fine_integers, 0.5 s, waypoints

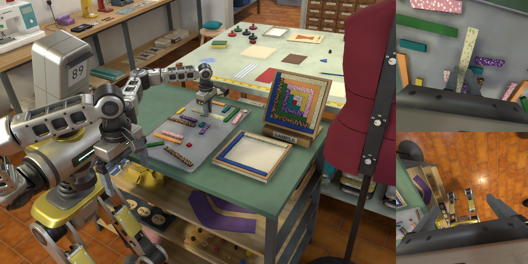R 394 -86 369, 0 0 -100, 0 -100 0, 110. L 107 678 60, 0 0 -100, 0 -100 0, 18. Base. Camera 941 -502 927, -50 66 -56, 82 56 -8
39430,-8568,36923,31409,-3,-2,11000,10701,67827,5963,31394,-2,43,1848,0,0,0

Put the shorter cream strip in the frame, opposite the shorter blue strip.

39437,-8574,36921,31413,-2,-3,11000,18440,65080,8907,31026,-4861,48,48,-7,1,0
